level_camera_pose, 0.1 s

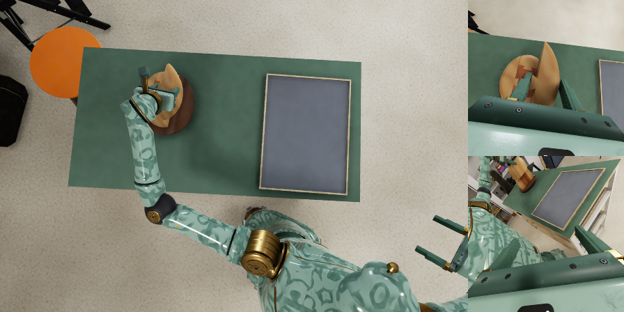R 565 884 -129, -71 52 47, 68 31 67, 110. L -208 939 317, 16 81 56, 97 -4 -22, 54. Base. Camera 1171, 1 99 11, 100 -1 0
R641721218429552547568531567110 L448735329516581556597496478054 B500500500

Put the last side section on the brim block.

L448736329516581556597496478045
